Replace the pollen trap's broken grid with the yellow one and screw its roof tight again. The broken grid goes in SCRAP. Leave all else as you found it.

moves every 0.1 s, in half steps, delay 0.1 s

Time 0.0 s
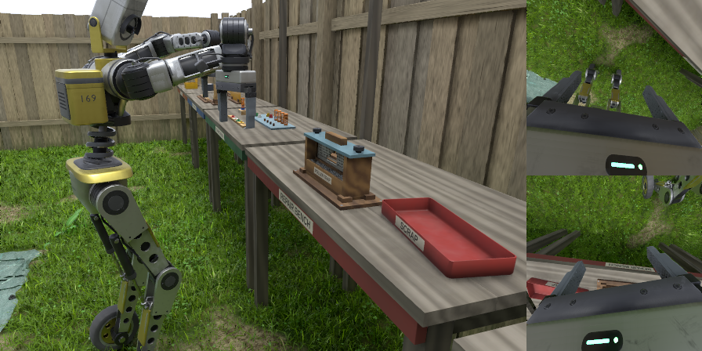C518 R483543490500600500440500580110e480499561 L453542631500600500560500420110e396492675

hold
B500500498
B500500491
B500500482
B500500473
R499500498 B500500465
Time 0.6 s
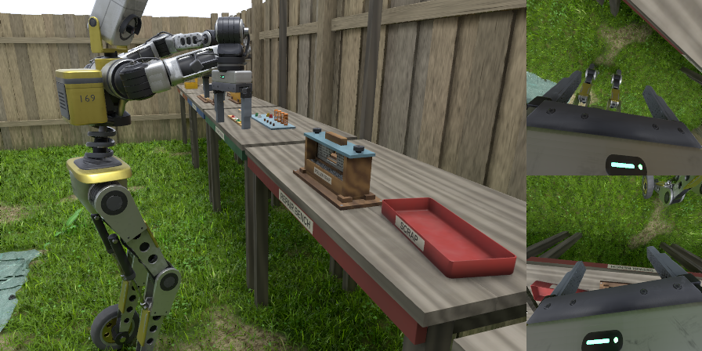C518 R479542485500600500444500583110e479499556 L455542627500600500556500417110e401492674

R499500498 L502500499 B500500457
B500500450
R499500498 L500500497 B500500443
R499500498 B500500436
B500500430
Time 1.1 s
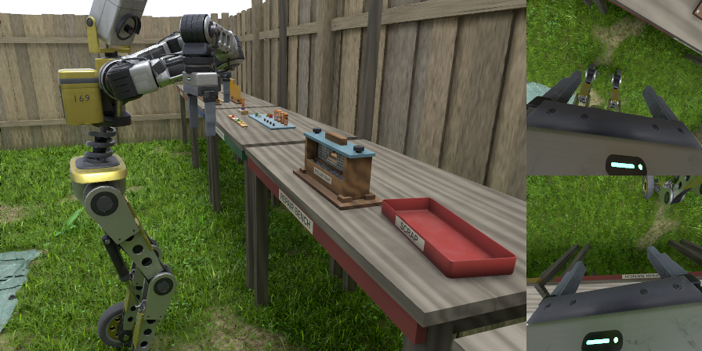C518 R461542467500600500458500591110e475499540 L463542611500600500541500409110e415492668

B500500425
B500500422
B500500419
R499500498 B500500417
B500500416
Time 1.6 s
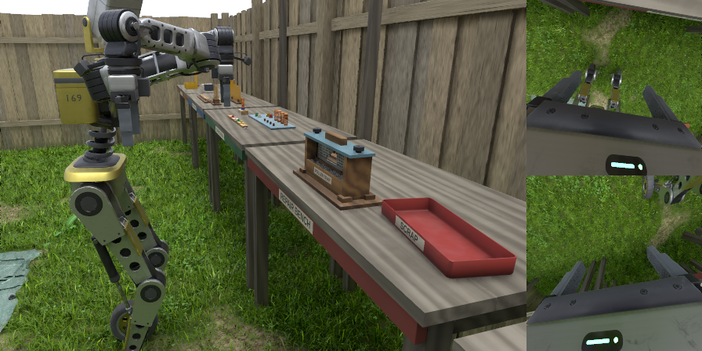C518 R427542445500600500486500599110e460499512 L469542583500600500514500401110e438492651

B500500416
B500500417
B500500419
B500500421
B500500425
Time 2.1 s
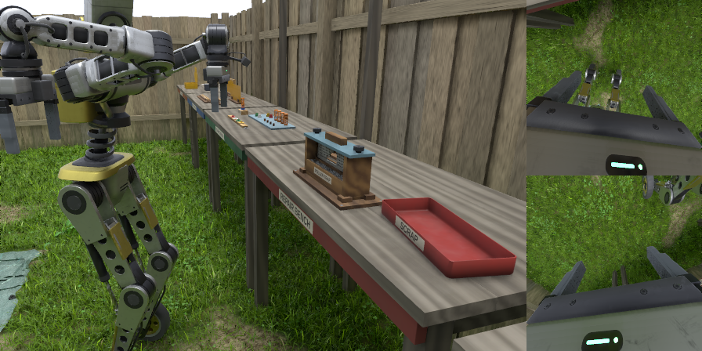C518 R384542433500600500516500599110e436499486 L466542552500600500483500401110e457492626

B500500430
R501500502 B500500435
B500500441
B500500448
B500500456
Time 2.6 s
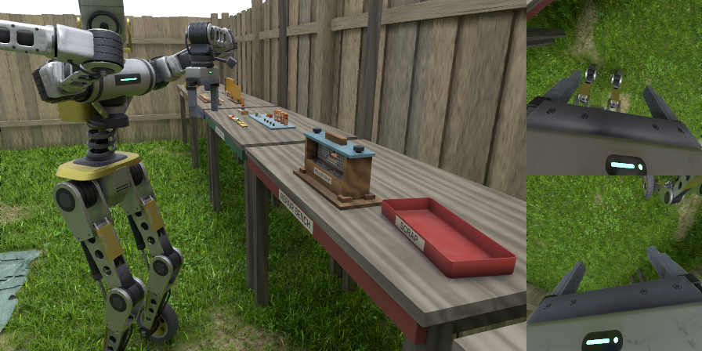C518 R349543434500600500540500592110e411499472 L457542529500600500460500408110e467492602

B500500464
R503500500 L501500502 B500500472
B500500481
B500500490
R502500499 L501500502 B502500497
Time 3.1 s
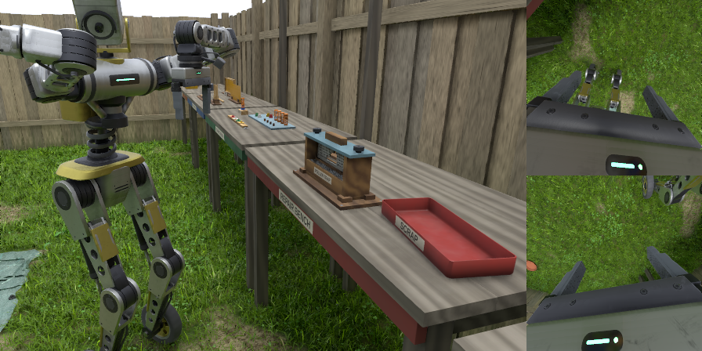C518 R333543437500600500550500587110e398499468 L451542520500600500450500413110e469492590

B508500500
B518500501
B528500501
B537500500
B545500500
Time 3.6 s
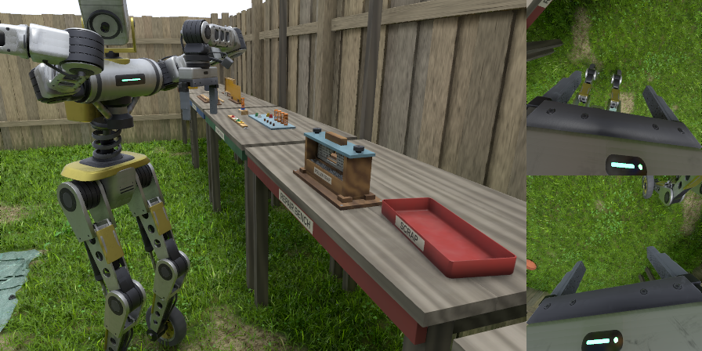C518 R341543432500600500549500587110e404499464 L459542516500600500450500413110e475492586

B552500501
B558500501
B563500501
B567500501
B569500501
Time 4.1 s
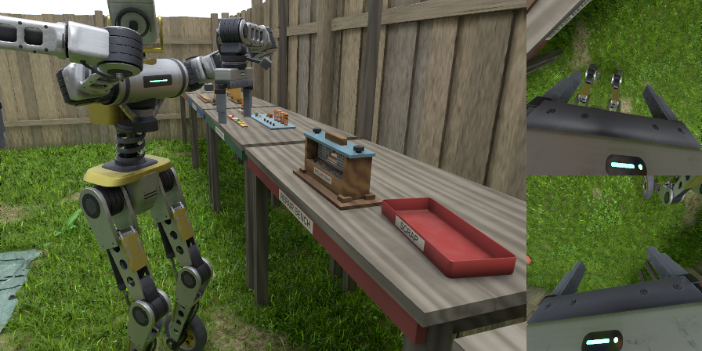C518 R367543418500600500549500587110e428499450 L485542501500600500450500413110e500492573

B570500501
B571500501
B570500501
B567500500
B562500500
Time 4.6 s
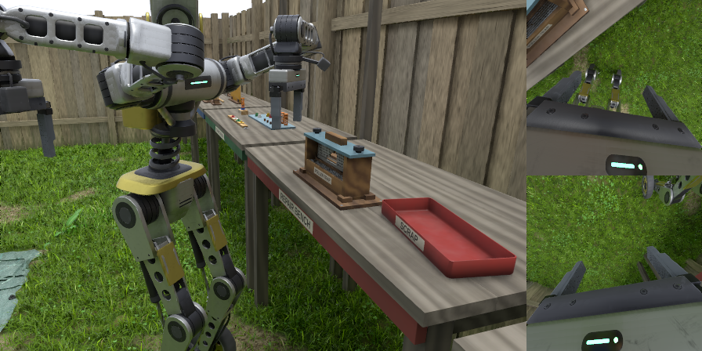C518 R401543399500600500549500587110e461499432 L518542483500600500451500413110e532492554

B557500501
B551500501
B544500501
B535500500
B526500500
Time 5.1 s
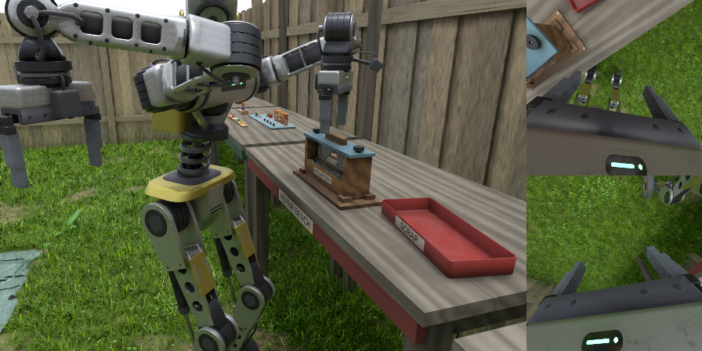C518 R426543384500600500549500587110e490499416 L543542469500600500451500413110e561492539

B517500500
B508500501
B502500506
B500500516
B500500530
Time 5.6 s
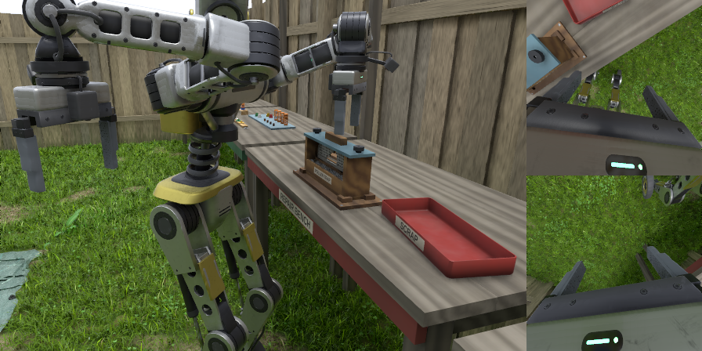C518 R433543382500600500547500588110e496499414 L548542468500600500453500412110e564492538

R504500499 B500500543
L502500503 B500500554
R503498500 B500500564
L501500502 B501500571
B501500575
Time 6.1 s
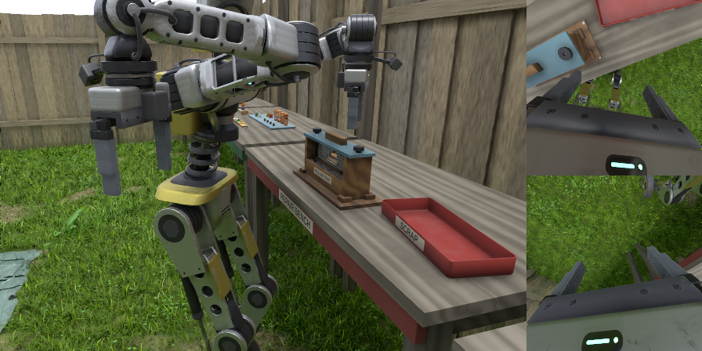C518 R463542378500600500528500596110e518499424 L557542487500600500472500404110e559492559

B500500577
B500500577
R498500501 B500500573
B500500567
B500500558
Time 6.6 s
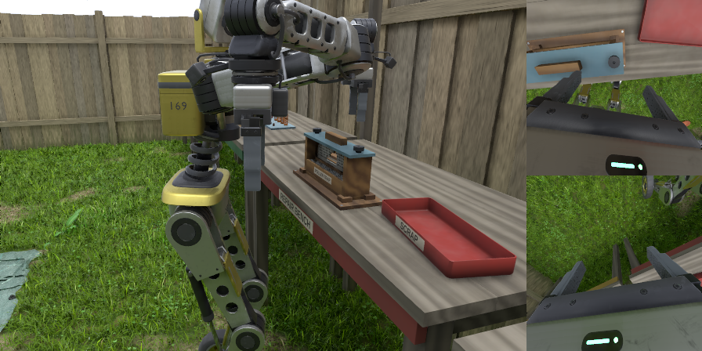C518 R499542383500600500503500600110e539499438 L564542512500600500496500400110e549492580

B500500548
B500500536
R499500498 B500500523
L500500497 B500500510
R496500498 L499500496
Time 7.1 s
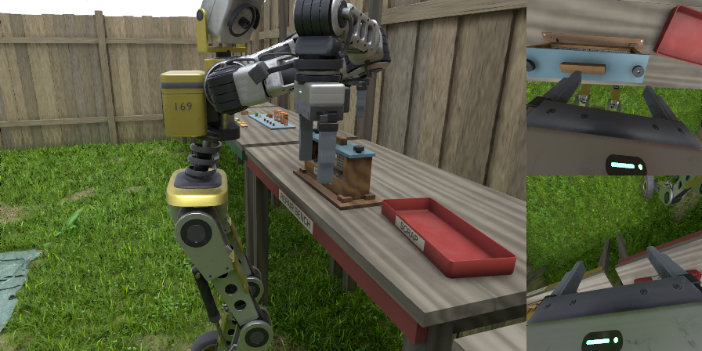C518 R518542389500600500489500599110e551499452 L564542526500600500511500401110e538492593

hold
hold
hold
R512482458474508518460 L497500510500504500460
R524464412445516537460 L494502519500510500460
